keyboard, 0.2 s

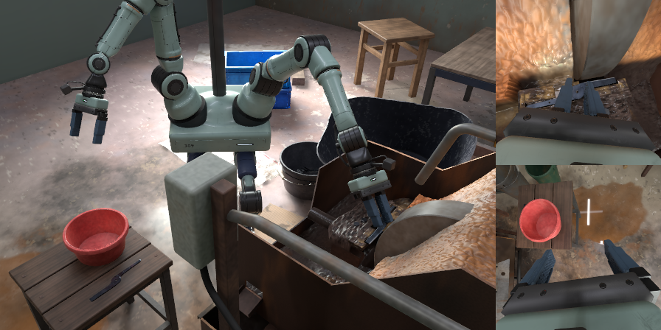R -501 714 1170, -22 87 -45, -84 7 53, 94. L 349 789 868, 32 71 -63, -89 0 -45, 25. Camera 1007, 0 58 82, 100 0 0

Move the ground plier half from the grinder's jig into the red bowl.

L> a4 r18 w8 x24
